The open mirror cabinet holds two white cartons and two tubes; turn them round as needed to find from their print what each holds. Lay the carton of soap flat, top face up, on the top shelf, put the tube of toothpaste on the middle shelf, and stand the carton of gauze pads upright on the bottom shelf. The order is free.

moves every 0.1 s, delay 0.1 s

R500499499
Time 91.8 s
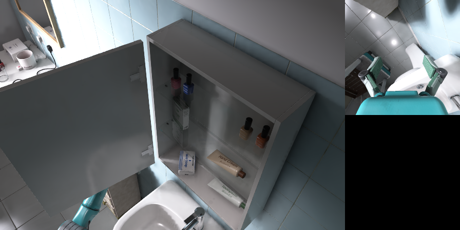C548 R441832459506599509598492516096

R502499496501498500500
R505498492502496500500
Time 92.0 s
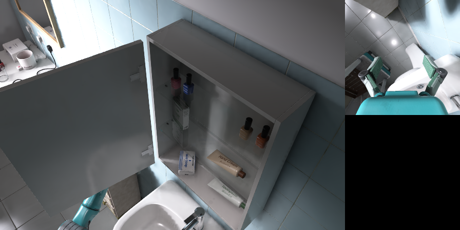C548 R441832459506599509598492516096

R511498486503491501500
R517498479504486502500
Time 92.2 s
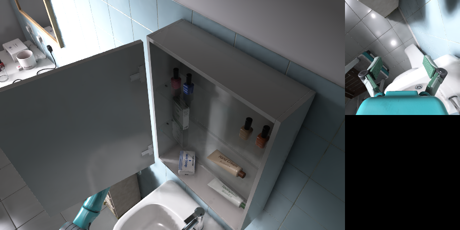C548 R443832457506599511598492521096

R520497475506484501500
R521497474507483500500
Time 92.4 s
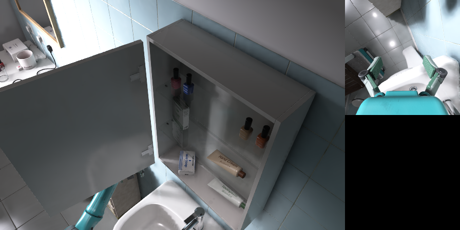C548 R447832452503599515595492532096

R520497473508483500500
R519497473508483500500
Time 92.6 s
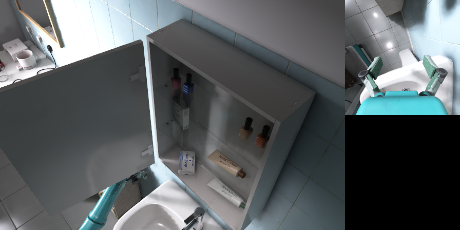C548 R452832446500598521589490544096

R520495474507483499500
R520493474506483498500
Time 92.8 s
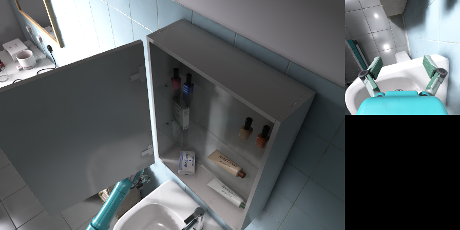C548 R456831440497596527583487555096

R519490475507484497500
R518487477509484496500
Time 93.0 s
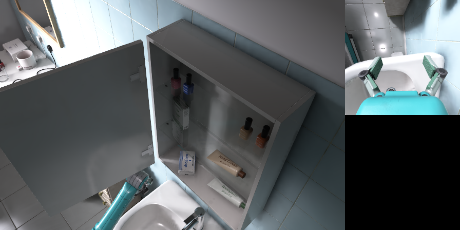C548 R460829434496595532575482564096

R518483479509485495500
R519479480509486493500
